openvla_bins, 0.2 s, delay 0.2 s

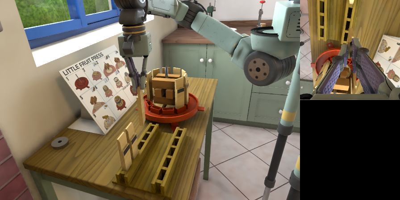R -33 -51 657, 7 89 45, -98 -2 20, 7. Base. Camera 1259, -7 -89 -46

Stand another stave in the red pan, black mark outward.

133 109 160 127 108 117 1 128 128 128
